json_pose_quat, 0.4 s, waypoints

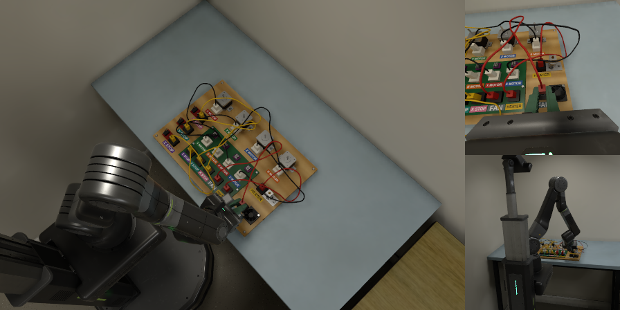R 389 -230 67, 68 -1 -73, 0 -100 2, 13. Base. Camera 230 -498 1237, 20 32 -93, 74 -67 -7
{"arm": {"position": [0.389, -0.230, 0.067], "rotation": [0.008, 0.931, 0.002, 0.364], "gripper": 0.013}, "base": [0.000, 0.000, 0.000]}

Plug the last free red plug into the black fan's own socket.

{"arm": {"position": [0.388, -0.231, 0.060], "rotation": [0.002, 0.933, -0.002, 0.359], "gripper": 0.000}}
